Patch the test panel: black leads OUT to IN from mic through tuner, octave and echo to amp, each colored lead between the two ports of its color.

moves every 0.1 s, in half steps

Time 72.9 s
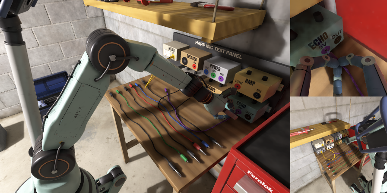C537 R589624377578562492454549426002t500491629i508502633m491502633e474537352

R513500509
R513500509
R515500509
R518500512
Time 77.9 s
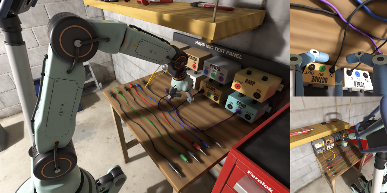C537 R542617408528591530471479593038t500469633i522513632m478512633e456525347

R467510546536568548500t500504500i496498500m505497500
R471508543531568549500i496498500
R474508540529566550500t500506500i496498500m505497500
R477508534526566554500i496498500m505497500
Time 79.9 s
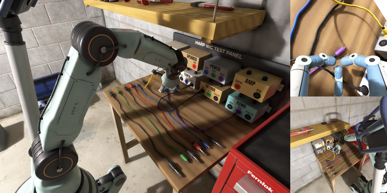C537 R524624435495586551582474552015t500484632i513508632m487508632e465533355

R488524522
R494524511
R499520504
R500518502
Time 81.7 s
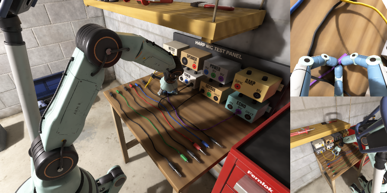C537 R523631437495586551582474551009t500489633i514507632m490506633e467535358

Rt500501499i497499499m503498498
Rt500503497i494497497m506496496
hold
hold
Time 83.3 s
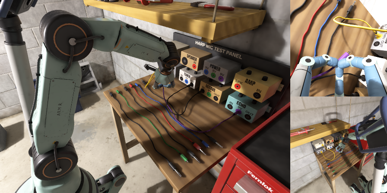C537 R514611423496585552583474549001t500491633i506503629m492507633e451523344

R411480456503510505500
R401486454503514507500
R401488452503516507500
R411488454505516507500
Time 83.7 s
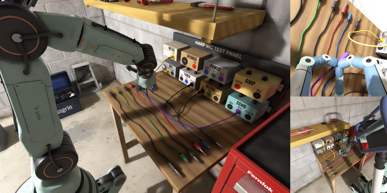C537 R493607413499583555589476539001t500491633i506503629m492507633e432517331

R445488459506520509500
R485488464508528514500
R534486470509534516500
R572484475513538519500
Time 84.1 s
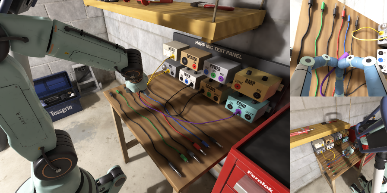C537 R490604405504580560597482518001t500491633i506503629m492507633e422516325

R596484480514542521500
R610484481516542521500
R614484479518542522500
R614482477518542522500
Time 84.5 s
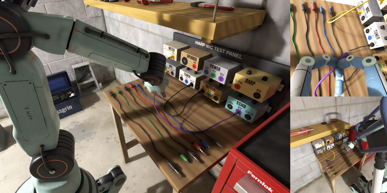C537 R513600400510573567599499486001t500491633i506503629m492507633e431517334

R612482479518542522500
R612484481520540524500
R610484481522538525500
R608486480520536524500
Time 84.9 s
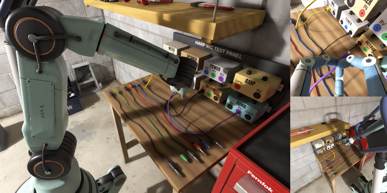C537 R538596396518566573589521459001t500491633i506503629m492507633e447521338

R600488487518532522500
R593492496517526518500
R580498507512518511500
R568504515507512507500
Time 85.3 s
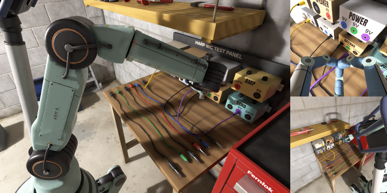C537 R558594395523560577575539447001t500491633i506503629m492507633e463527339

R553506522504506503500
R541508522
R527508518
R516504511
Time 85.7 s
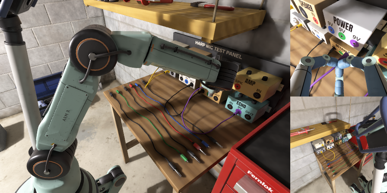C537 R568596399524559577573541446001t500491633i506503629m492507633e471532341

R507500505
hold
hold
hold
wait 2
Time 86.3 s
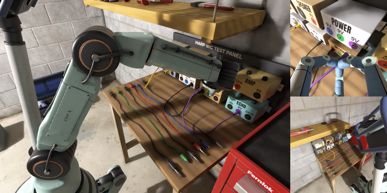C537 R569596400524559577573541446001t500491633i506503629m492507633e471532341

R504500503500498502500
R507500503500492502500
R511500506500488502500
R515500507499486504500
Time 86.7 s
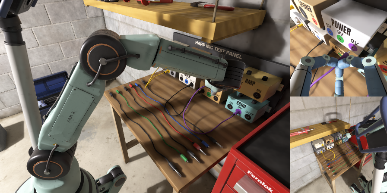C537 R570596401519560578576542450001t500491633i506503629m492507633e475535341

R515502509498490502500
R517502509500494500500
R513498509500498500500
R515500509
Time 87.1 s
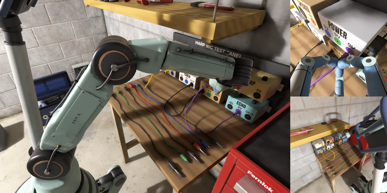C537 R573596403515561578578542453001t500491633i506503629m492507633e480539342

R514500511
R518500512
R522500514
R523502517
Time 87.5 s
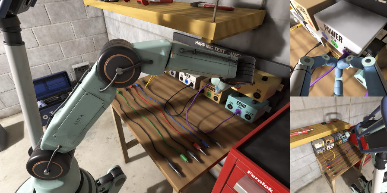C537 R576595404514561578578542453002t500489633i505503628m490505633e483541342

R522502514
R521504516
hold
hold
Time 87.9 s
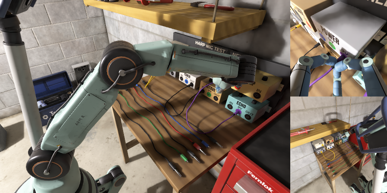C537 R577595405515560578578542453002t500487634i500500624m486504634e484542342

hold
R499504504
R488504498t500509495m512496494
R485504493t500502498i500500501m504498498
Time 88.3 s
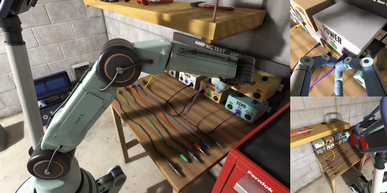C537 R576596405515560578577542453000t500489634i501501625m490506634e482541342

R487502491t500497500i500500499m497499500
R489500494t500490500i510505503m490502500
R493500497t500492499i513507505m493503499
R495498495t500495499i513507507m496503499
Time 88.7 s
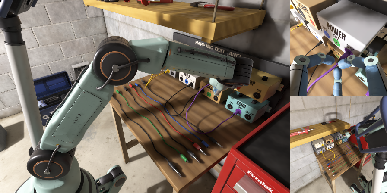C537 R574596403515560578578542453017t500481633i510506628m483508633e481539342

R495496493t500497499i510506505m498503499
R492492486t500496500i508505504m497503500
R490488480t500496500i507504502m497503500
R479484470t500488501i515508505m487508504
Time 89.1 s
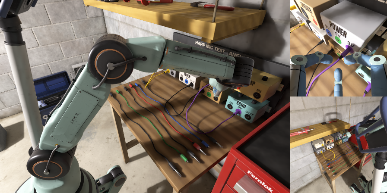C537 R572594400515560578578542453029t500477633i519511632m480511633e479537341

R470482464t500485508i519511513m481512513
R459480461t500480513i518510513m482511513
R453482460498498498500
R454488463490490490500t500492506
